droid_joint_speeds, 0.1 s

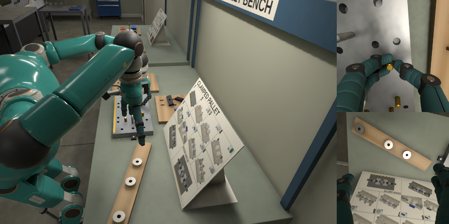R joints 120 110 -68 111 117 -110 -56, 361 -409 260, 0 0 -100, 0 100 0, 126, tips 0 -75 146, 12 74 147, -12 74 147. L joints 112 41 -80 87 -84 86 44, 520 30 48, 0 0 -100, 90 -43 0, 1, tips 0 9 146, 12 -8 147, -12 -11 147. Torso joints 417. Base. Camera 235 -921 663, 35 75 -56, 92 -40 3

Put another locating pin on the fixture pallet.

[0.00, 0.00, 0.00, 0.00, 0.00, 0.00, 0.00, 0.00, 0.000, 0.000, 0.000, 0.000, 0.000, 0.000, 0.000, 0.000, 0.000, 0.00, 0.00, 0.00, 0.00, 0.00, 0.00, 0.00, 1.00, 0.000, 0.019, 0.006, 0.000, -0.015, -0.001, 0.000, -0.010, 0.000, 0.000, 0.000, 0.000, 0.00]
